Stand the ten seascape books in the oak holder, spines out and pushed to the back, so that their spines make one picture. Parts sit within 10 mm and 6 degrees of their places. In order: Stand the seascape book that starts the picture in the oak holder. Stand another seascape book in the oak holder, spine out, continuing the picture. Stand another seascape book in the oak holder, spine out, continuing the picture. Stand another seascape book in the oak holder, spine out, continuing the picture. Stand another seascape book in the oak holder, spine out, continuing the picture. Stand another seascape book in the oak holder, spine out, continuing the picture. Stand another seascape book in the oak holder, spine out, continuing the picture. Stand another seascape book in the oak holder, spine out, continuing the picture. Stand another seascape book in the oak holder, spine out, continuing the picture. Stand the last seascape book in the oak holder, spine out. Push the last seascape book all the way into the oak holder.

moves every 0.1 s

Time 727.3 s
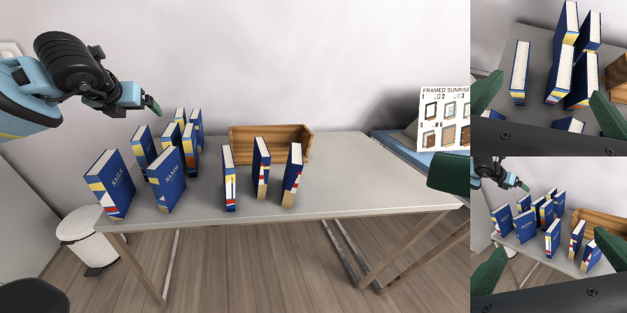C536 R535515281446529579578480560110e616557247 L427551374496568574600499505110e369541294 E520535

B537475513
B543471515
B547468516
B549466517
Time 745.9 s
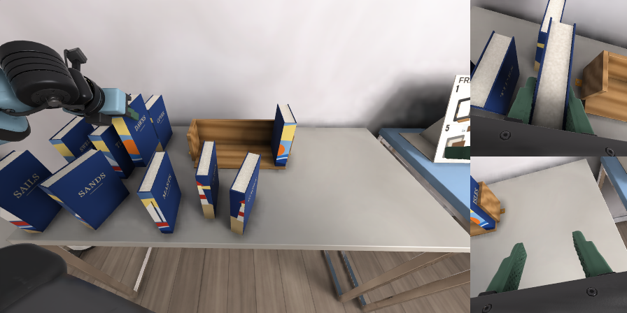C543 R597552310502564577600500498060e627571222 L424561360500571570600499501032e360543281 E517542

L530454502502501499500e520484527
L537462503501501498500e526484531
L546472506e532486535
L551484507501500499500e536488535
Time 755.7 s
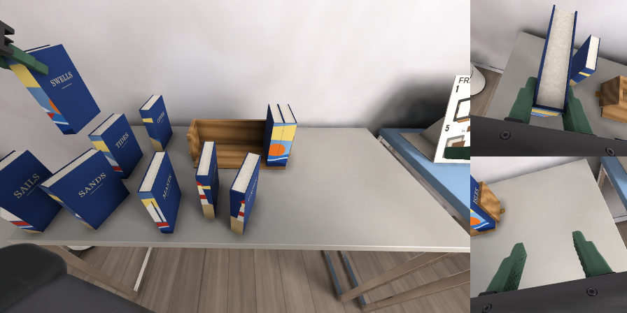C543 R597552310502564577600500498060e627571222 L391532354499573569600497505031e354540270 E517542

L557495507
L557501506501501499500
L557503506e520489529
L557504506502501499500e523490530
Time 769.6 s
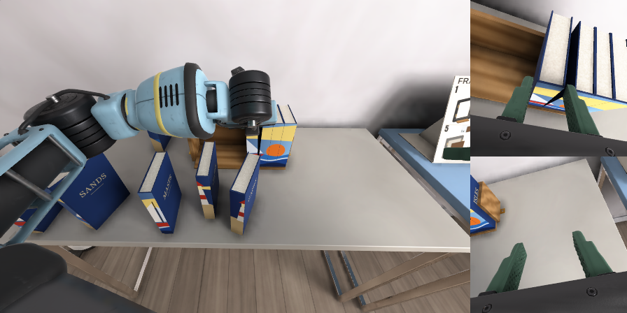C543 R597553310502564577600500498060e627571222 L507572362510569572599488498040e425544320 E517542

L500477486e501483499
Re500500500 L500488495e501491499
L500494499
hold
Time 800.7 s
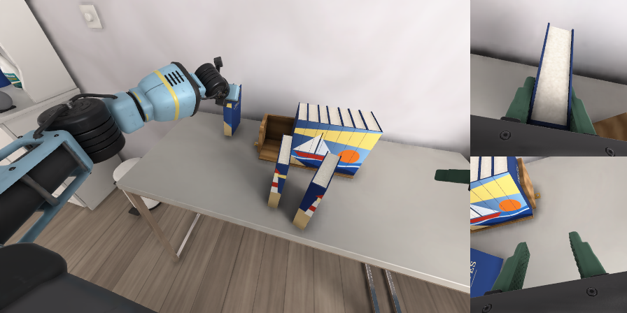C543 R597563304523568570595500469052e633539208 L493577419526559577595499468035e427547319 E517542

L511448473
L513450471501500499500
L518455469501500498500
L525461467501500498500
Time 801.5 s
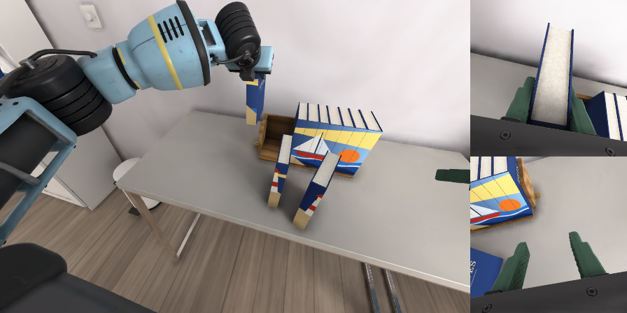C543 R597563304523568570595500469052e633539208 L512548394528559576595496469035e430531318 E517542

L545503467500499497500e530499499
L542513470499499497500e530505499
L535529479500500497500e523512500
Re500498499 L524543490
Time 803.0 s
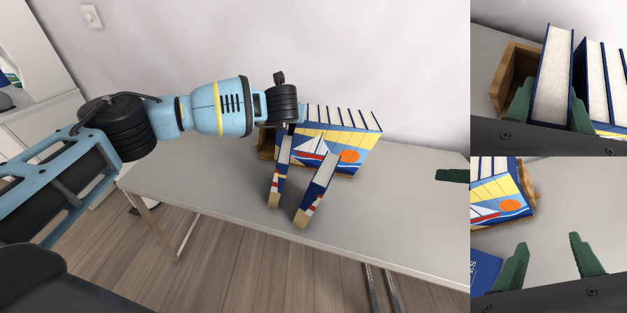C543 R597563304523568570595500469052e633539208 L536578381530558576595490470035e445545318 E517542

hold
hold
hold
L504502505501500497500
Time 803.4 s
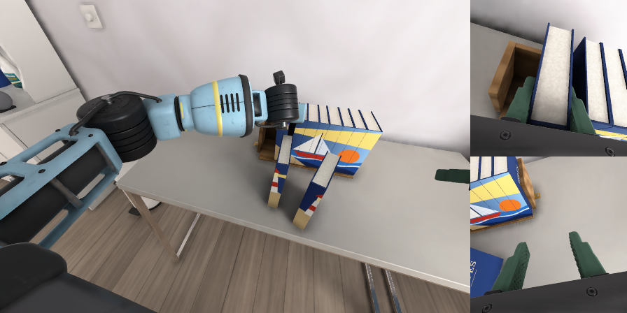C543 R597563304523568570595500469052e633539208 L536578381530558576595490470035e445545318 E517542

L507506509502500496500
L506508507502500497500
L503506503501500499510
L502503500500500499504
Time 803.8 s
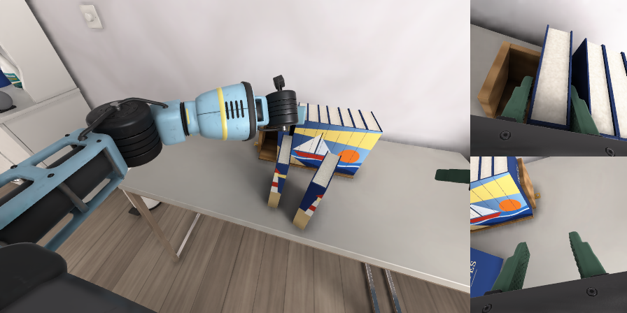C543 R597563304523568570595500469052e633539208 L538580384532556576595487470040e448548318 E517542

hold
hold
hold
hold
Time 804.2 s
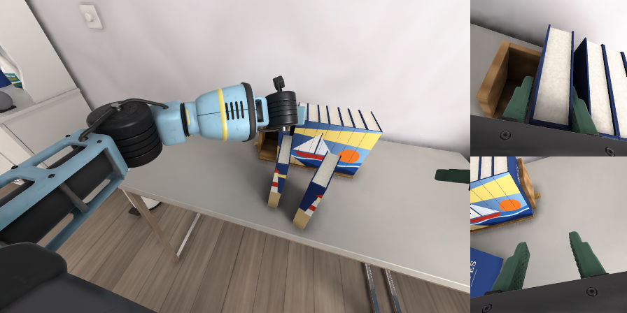C543 R597563304523568570595500469052e633539208 L539581384532556577594487470039e448548318 E517542

L499492498
R499500501 L499480496
R493500502 L498464494
R483501505 L494457491500500500503
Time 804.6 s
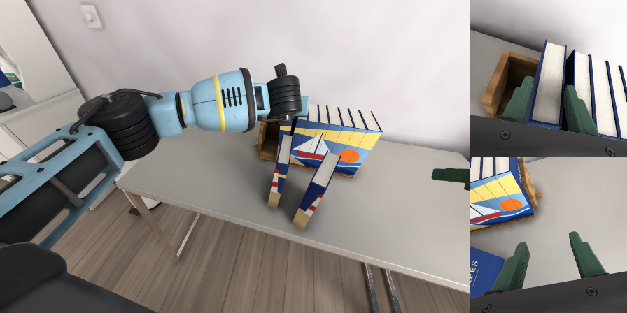C543 R595563305523568570595500469052e633539209 L538570382532556577594487470039e446544318 E517542

R469501510 L479469485499502501500
R457502514 L462490481498504503504e454490504
R449503516 L453499479498506503500e444493502
R448502516 L452501477498506503503
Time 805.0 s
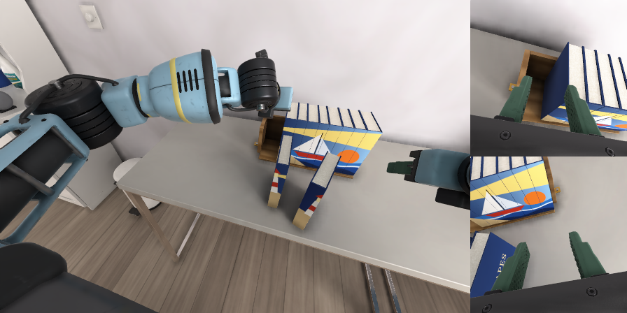C543 R576564311523568570595500469052e629537227 L522565373535558573593489464046e430539319 E517542

R449502516 L453500476498505503500
R449503516e470493551 L453501476498505503500
R448503516e465491549 L452500476498506503500e447498488
R448502516e461492546 L451501476498506504504e447497484
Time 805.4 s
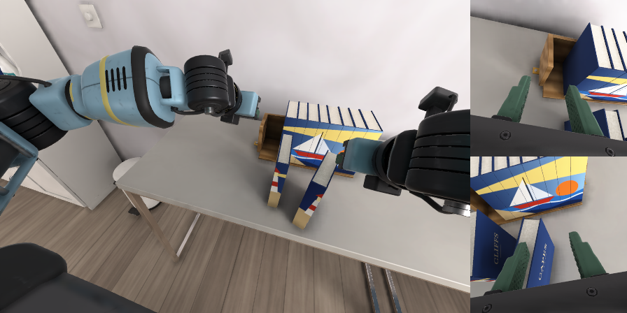C543 R554565318523568570595500469052e615532249 L502564363538561569590492457050e407538316 E517542

R448501516e458494542 L451499476498506504500e448497479
R449503516e457496538 L452501476498506503500e451500477
R450503516 L452501476498506503500e451501473
R453503514 L452502475498506504504
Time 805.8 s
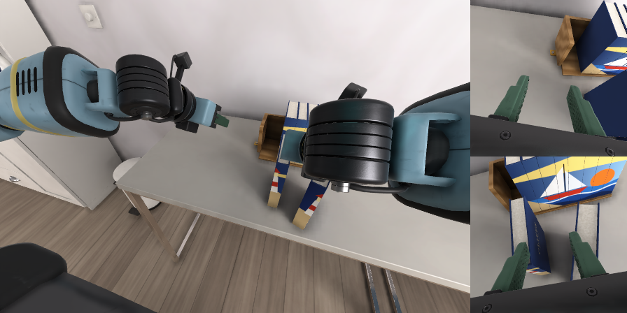C543 R534566324523568569595500469052e597530266 L484564354541565565586495450050e385538306 E517542

R464500511 L452499476498505503500
R477501507 L453500476498505503500
R490501503 L454500476498506503500
L458500478498505503503
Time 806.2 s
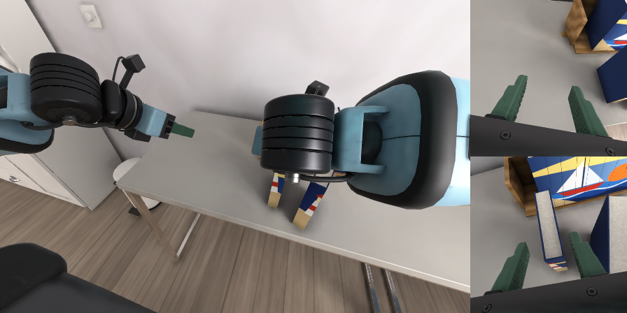C543 R523566327523568569595500469052e586530273 L461564342543568559582498442057e367540290 E517542

L468500484498504503500
L479500490
L490500496
hold
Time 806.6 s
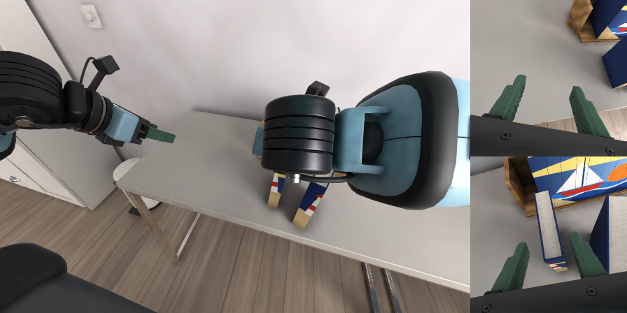C543 R524566327523568569595500469052e586531272 L453563338544570557580499440057e359542279 E517542

hold
hold
L500500500500501500500
R500503502500499499493
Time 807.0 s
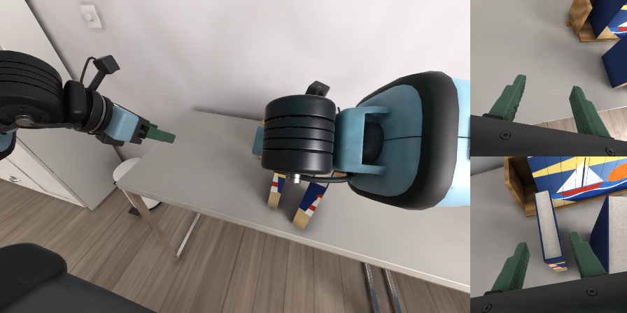C543 R524566327523568570595500469052e586531272 L453563338544570557580499439057e359542279 E517542

R501511505 L500500500500500500500
R502521507500499500500
R503530507
R503530505
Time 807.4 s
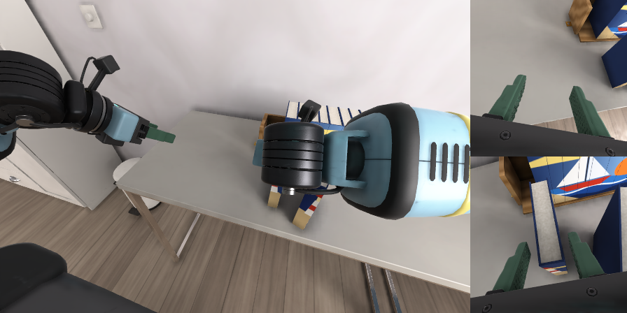C543 R524576330522568570595500470045e587535273 L453563338544570557580499440057e359542279 E517542

R501522503
R500511502
R500504501
hold
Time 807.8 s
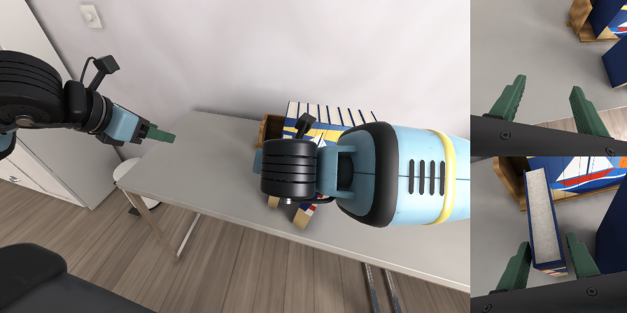C543 R525581331522568570595500470045e587539273 L453563338544570557580499440057e359542279 E517542

hold
R500500500500500500473
hold
hold
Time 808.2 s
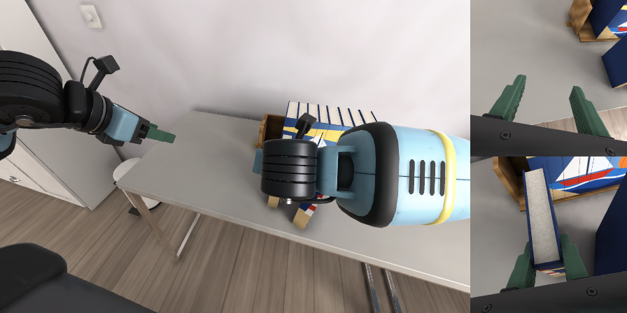C543 R525581331522568570595500470029e587539273 L453563338544570557580499440057e359542279 E517542

hold
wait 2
R499493501e498492500
R498485504
R494475515
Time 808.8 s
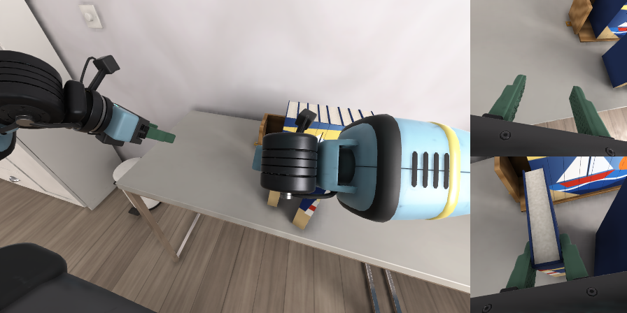C543 R524579331522569569595500470029e586537273 L453563338544570557580499440057e359542279 E517542

R490470526
R487469535502500499500
R488473540
R495486544501500498500
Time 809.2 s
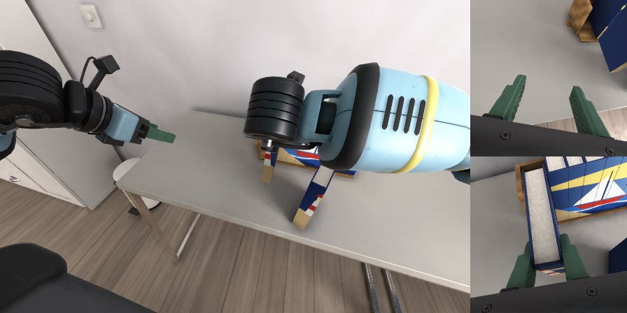C543 R520568343522568569595499470029e578532276 L453563338544570557580499440057e359542279 E517542

R502498547501500497500
R508510546500499496500
R512516544500499495500
R513519542500500496500
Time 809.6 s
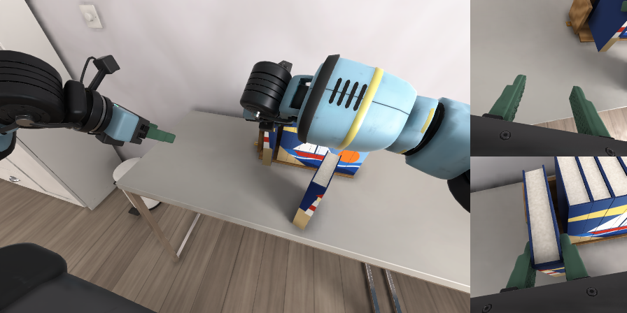C543 R522569363525569568595495470029e568535279 L453563338544570557580499440057e359542279 E517542

R512516539500500496500
R510512529
R507506518
R503502508 L500500499
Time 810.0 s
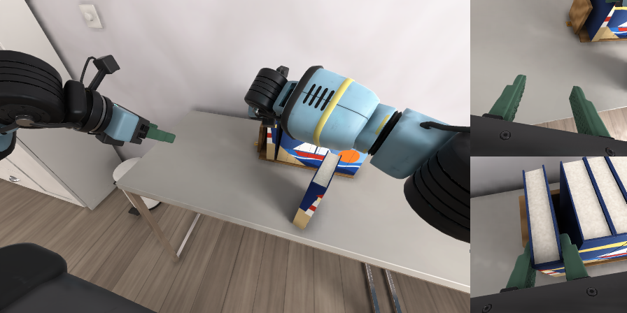C543 R527576378528568568595491470029e560540281 L453563338544570557580499440057e359542279 E517542

hold
hold
hold
R505501505502500498500
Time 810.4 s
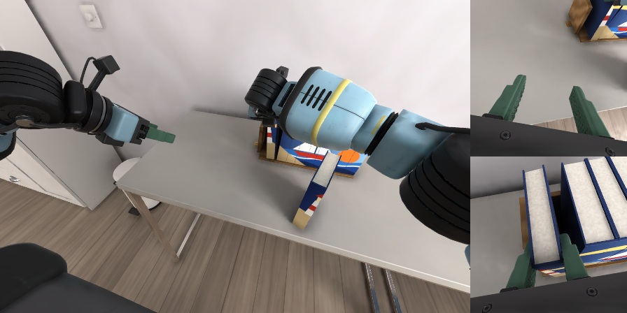C543 R527576379528568568595491471029e560540281 L453563338544570557580499440057e359542279 E517542

R508504510502500496500
R507506508
R503506503500500499510
R502504501501500499504
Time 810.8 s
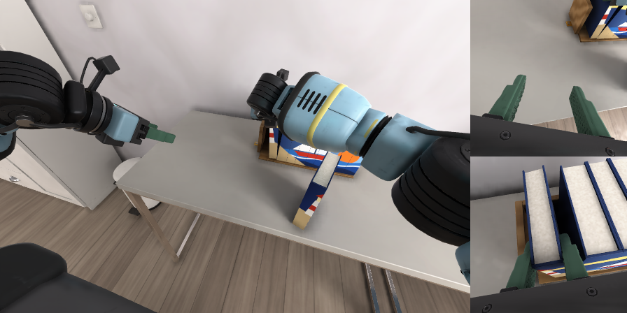C543 R529579382529567568595489470029e558541282 L453563338544570557580499440057e359542279 E517542

R501501500501500499500
hold
hold
hold
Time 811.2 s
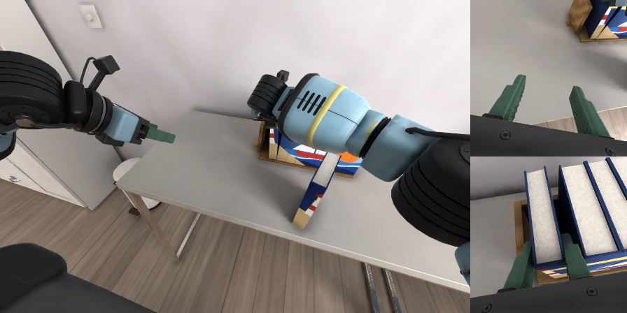C543 R529579382530566569595488470033e558542282 L453563338544570557580499440057e359542279 E517542

hold
hold
R498494493
R496486485
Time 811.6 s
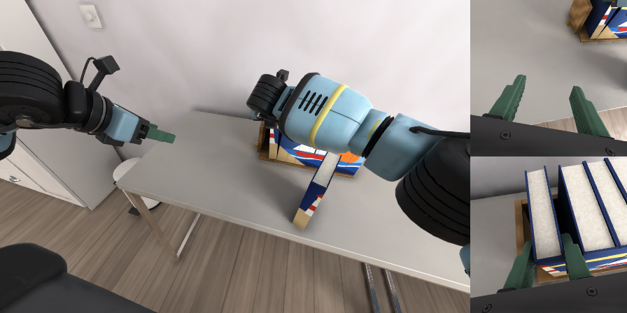C543 R529577380530566569595488470033e559541281 L453563338544570557580499440057e359542279 E517542

R493475475e516480497
R493470467500500500509e522476494 L501500499
R510476465500500501500 L507500497
R531488466500500501510 L517501495
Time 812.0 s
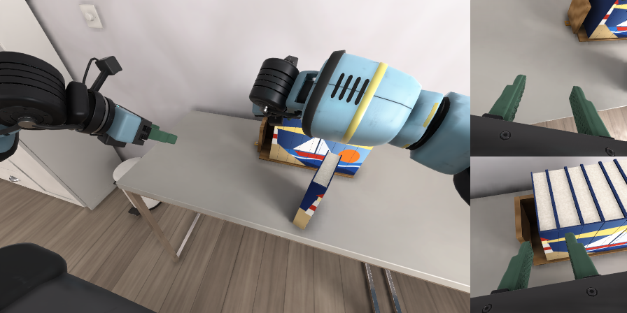C543 R531566366529566569595489471049e570533279 L455563337544570557580499440057e360542280 E517542

R543491466500500502500 L533500491e519491526
R544493465500501502509 L546502486e528489537
R544492465501501502500 L551502484e539488543
R543493465500500502509 L552503484e545488543
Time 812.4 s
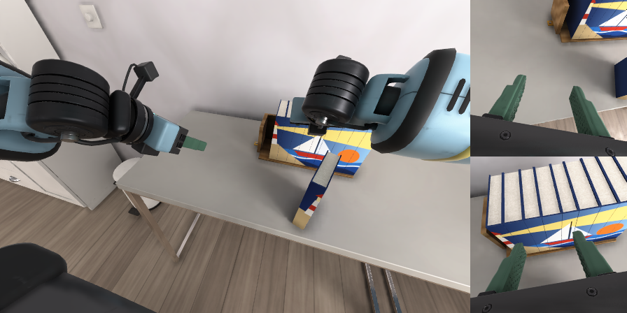C543 R549563351528565570595492470067e593530269 L474564332544570557580499440057e371538295 E517542

R544492465500500502500 L553502484
R544492465501500502509 L553502483
R544492465501501502500e542500459 L553502483
R543492465500501502510e537498457 L553502484
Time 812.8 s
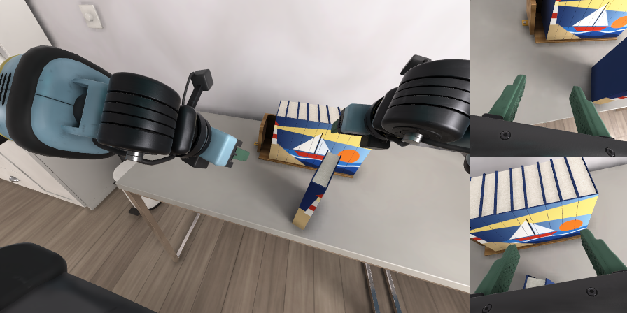C543 R565560338526565571595494470079e612531253 L494565325543570557580499440057e395533311 E517542

R543492465500500502500e535500453 L552503483
R542493465500500502509 L552503483
R543491465501500502500 L553502483e562495510
R542492466501500501509 L552502483e561494504
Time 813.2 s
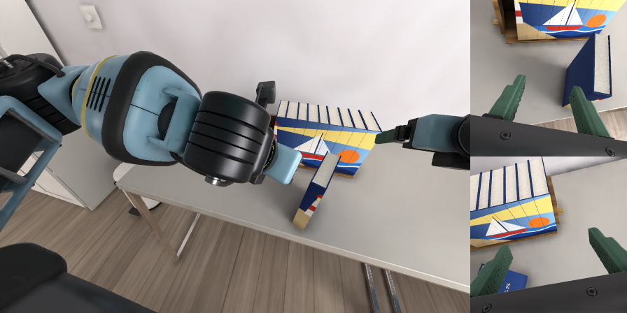C543 R584557323524565572595497470098e626532232 L517567318543570557580499440057e422531318 E517542

R542491466501501501500 L551501484e557495500
R539492469501500502503 L548501485e551497497
R530495476 L536502488e540499495
R519497484 L523501492e524499496
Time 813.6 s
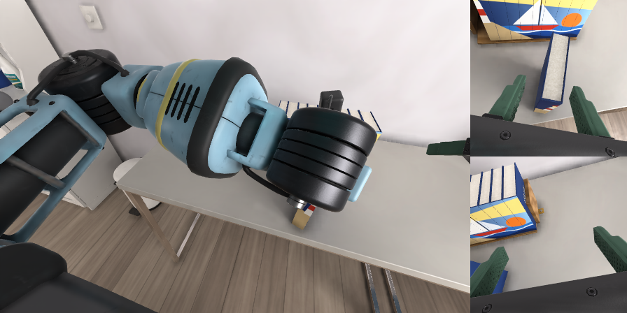C543 R600554310523564573595500470110e632536210 L537568312543570557580500440057e445529317 E517542

R508498493 L510501497
R502499499500501500500
hold
hold
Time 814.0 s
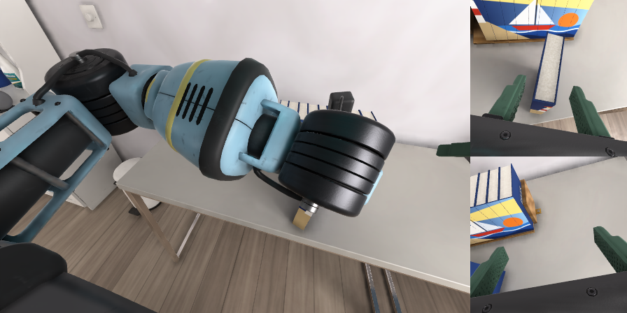C543 R602553308524564573595500469110e633536207 L539568311543570557580499440057e448529316 E517542

hold
hold
hold
L500501501
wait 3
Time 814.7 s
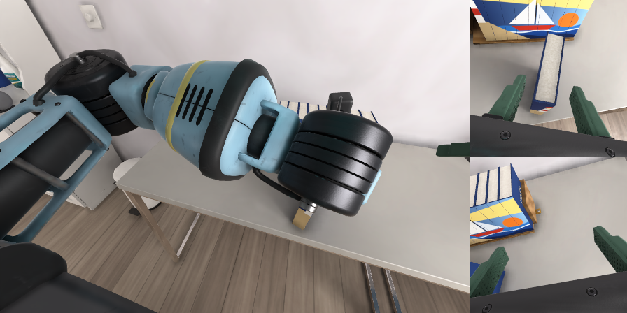C543 R602553308524564573595500469110e633536207 L539568311544570557580499440057e447529316 E517542

L503508502500500499492
L505517505501500499500
R500500500 L505527506
L505531505
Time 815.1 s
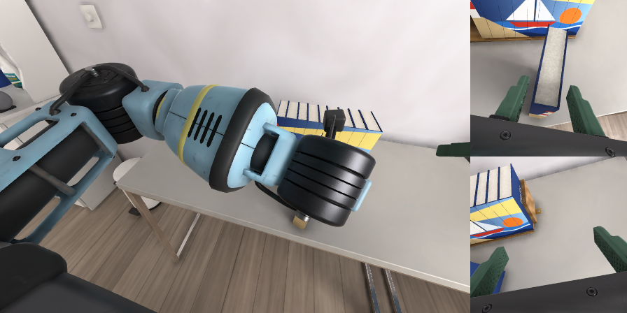C543 R602553308524564573595500469110e633536207 L541576313544569557580499440049e448533317 E517542

L503527503
L502517502
L501507501
hold
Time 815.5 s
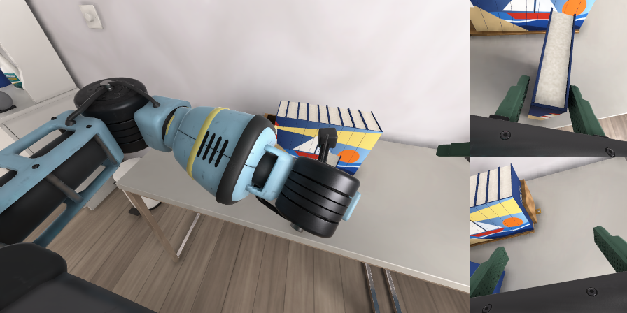C543 R602553308524564573595500469110e633536207 L542583314544569557580499440049e449538317 E517542

L500500500
L500500500500500500473
hold
hold
hold
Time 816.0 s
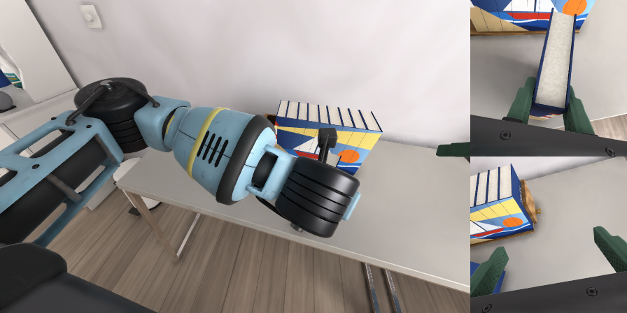C543 R602553308524564573595500469110e633536207 L542583314544569558580499440033e449538317 E517542

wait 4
L501500500
hold
hold
L500492500e500493499
L497483501e496486499
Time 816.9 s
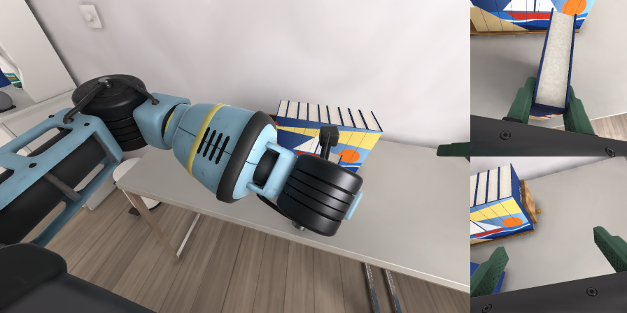C543 R602553308524564573595500469110e633536207 L542581314544570557580499440033e449537317 E517542

L486469505500498499500
L474460509501497499500
L468458515502497499500
L467460521502496499500
